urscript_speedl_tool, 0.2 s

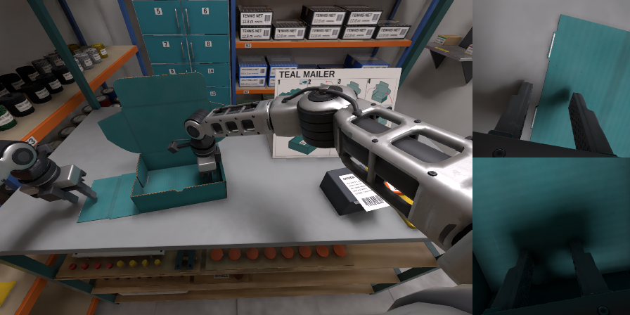R -91 485 396, 0 100 0, -24 0 97, 40. L -446 471 313, 5 98 19, 97 -9 22, 41. Base. Head -15 45. Camera 500, 0 70 71, 100 0 0

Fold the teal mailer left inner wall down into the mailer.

speedl(in_tool([0.000, 0.000, 0.000, 0.00, 0.00, 0.00]), a=5) # right
rq_move(162) # right
speedl(in_tool([0.007, 0.014, 0.065, -0.02, 0.01, 0.09]), a=5) # left
rq_move(161) # left
set_base([0.000, 0.000, 0.00])
set_head([0.00, 0.00])
